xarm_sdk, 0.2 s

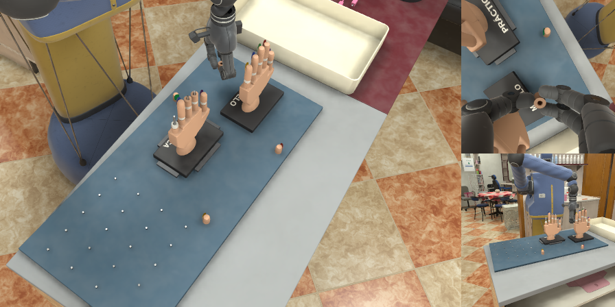R 572 149 120, 1 1 -100, -94 34 -1, 6, tips 0 -16 158, 15 10 160, -15 14 160. Camera 1225 -416 1101, -37 36 -85, 63 78 6
arm.set_servo_cartesian([572.3, 148.8, 120.5, -179.5, 0.9, -110.1])
arm.set_gripper_position(31)
arm.move_thumb(0.0, -16.3, 158.2)
arm.move_index(15.2, 9.9, 159.8)
arm.move_middle(-15.2, 13.6, 160.3)

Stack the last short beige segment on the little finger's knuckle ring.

arm.set_servo_cartesian([582.4, 116.1, 147.7, -179.6, 0.4, -101.3])
arm.set_gripper_position(0)
arm.move_thumb(0.0, -13.3, 157.2)
arm.move_index(15.2, 8.7, 159.4)
arm.move_middle(-15.2, 9.6, 158.3)
